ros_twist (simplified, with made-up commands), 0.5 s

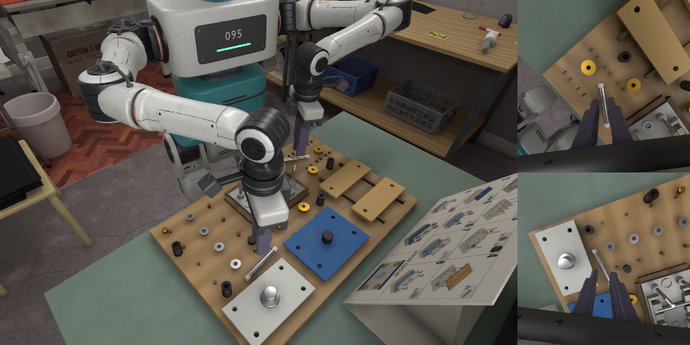R 599 -184 103, 0 0 -100, -97 26 0, 22. L 368 82 64, 0 0 -100, 95 -31 0, 17. Base. Camera 890 -369 619, -62 38 -69, 51 86 1

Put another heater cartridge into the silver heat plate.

right_twist: {linear: {x: 0.000, y: 0.000, z: 0.000}, angular: {x: 0.00, y: 0.00, z: 0.00}}
right_gripper: {position: 0.022}
left_twist: {linear: {x: 0.001, y: 0.000, z: -0.050}, angular: {x: 0.00, y: 0.00, z: 0.00}}
left_gripper: {position: 0.017}
cmd_vel: {linear: {x: 0.000, y: 0.000}, angular: {z: 0.000}}
